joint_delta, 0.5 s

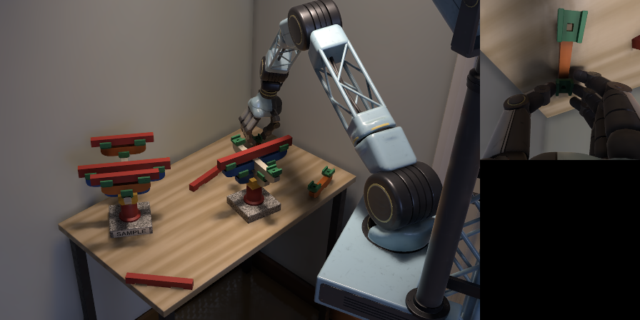R joints 37 55 -11 82 23 38 -106, 672 -553 57, 17 -4 -98, 69 71 9, 27, tips 0 -18 177, 30 32 178, 0 32 179, -30 32 178. Torso joints 470. Camera -102 1186 1226, 36 -74 -56, -89 -45 1

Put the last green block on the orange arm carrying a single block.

R500500499500499502501517t500493497i500500500m500510500r500499500
